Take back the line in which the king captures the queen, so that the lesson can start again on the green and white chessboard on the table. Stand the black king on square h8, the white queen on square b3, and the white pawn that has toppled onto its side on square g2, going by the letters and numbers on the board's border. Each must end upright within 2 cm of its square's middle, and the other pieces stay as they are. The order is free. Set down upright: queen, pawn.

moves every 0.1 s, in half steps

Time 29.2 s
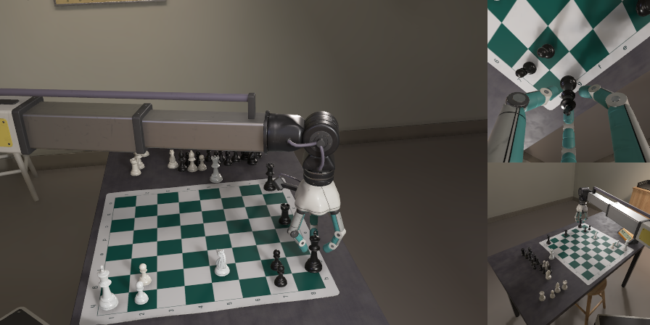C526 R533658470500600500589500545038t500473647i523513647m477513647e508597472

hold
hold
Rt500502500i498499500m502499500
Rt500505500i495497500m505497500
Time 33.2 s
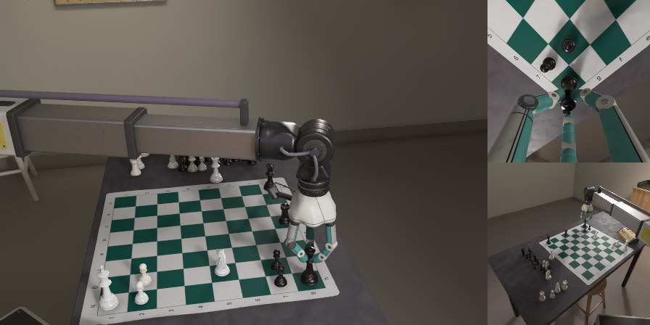C526 R529658459500600500591500542012t500485646i512506647m488507646e504596463

hold
hold
Rt500504498i494497497m505497497
Rt500502499i498499499m502499499
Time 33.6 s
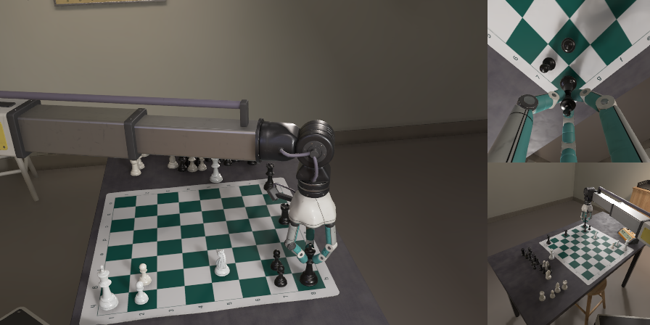C526 R529658459500600500591500542012t500485646i512506647m488506646e504597463

Rt500499500i501500500m499500500
hold
Rt500499500i501500500m499501500
Rt500499500i501501500
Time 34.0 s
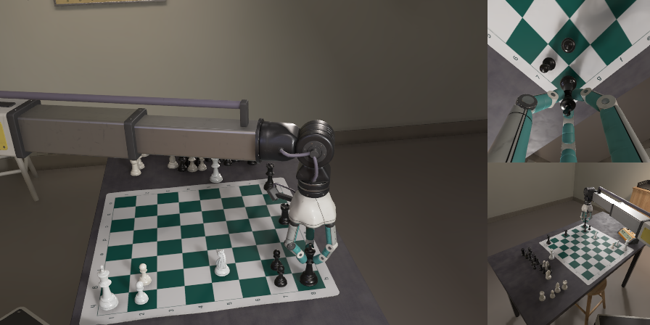C526 R529658459500600500591500542015t500483647i513507647m487507647e504597463

Rt500497500i502502500m498502500
Rt500494500i506504500m494503500
Rt500491500i509505500m491505500
Rt500492500i509505500m491505500
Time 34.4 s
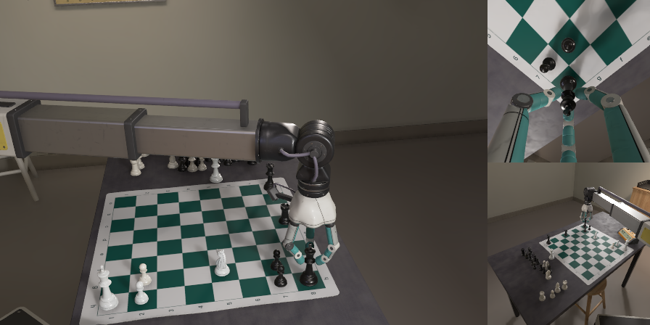C526 R529658459500600500591500542029t500476647i519511647m481511647e504597463

Ri506504500m494504500
hold
hold
hold
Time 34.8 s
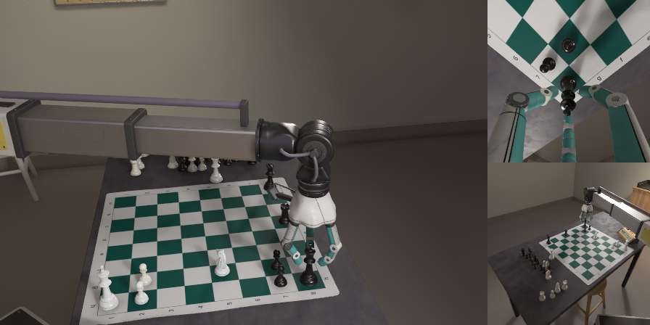C526 R529658459500600500591500542038t500473647i523514647m477514647e504597463

R500498500
R500490500e500490502
R500476500e500476502
R500458500e500464502
